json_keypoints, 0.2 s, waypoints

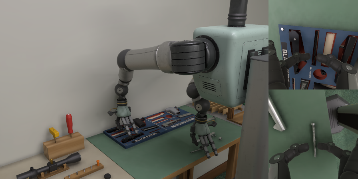R 244 -88 18, 0 -1 -100, -98 20 0, 16, tips 0 -18 129, 23 102 129, 0 16 131, -23 101 131. L 592 144 44, -17 9 -98, 99 2 -17, 12, tips 0 16 129, 23 -94 136, 0 -14 131, -23 -95 136. Base. Camera -517 913 739, 75 -58 -32, -61 -79 0
{"right": {"points": [244.1, -86.7, 138.4, 261.9, -91.7, 18.4, 226.3, -84.3, 18.4], "thumb": [0.0, -18.2, 128.8], "index": [23.0, 102.3, 129.4], "middle": [0.0, 15.9, 130.5], "ring": [-23.0, 101.2, 130.5]}, "left": {"points": [611.7, 132.7, 161.4, 607.7, 143.8, 40.8, 575.7, 143.3, 46.2], "thumb": [0.0, 16.5, 128.8], "index": [23.0, -94.4, 136.1], "middle": [0.0, -13.7, 130.7], "ring": [-23.0, -94.6, 136.0]}, "base": [0.0, 0.0, 0.000]}

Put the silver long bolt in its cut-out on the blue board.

{"right": {"points": [244.0, -86.6, 138.5, 262.0, -91.8, 18.5, 226.2, -84.3, 18.4], "thumb": [0.0, -17.9, 128.7], "index": [23.0, 102.2, 129.5], "middle": [0.0, 15.5, 130.1], "ring": [-23.0, 103.2, 129.3]}, "left": {"points": [610.5, 133.1, 178.3, 607.4, 144.2, 57.6, 573.2, 143.6, 63.4], "thumb": [0.0, 17.4, 128.8], "index": [23.0, -99.4, 131.2], "middle": [0.0, -14.9, 130.7], "ring": [-23.0, -100.6, 131.0]}}
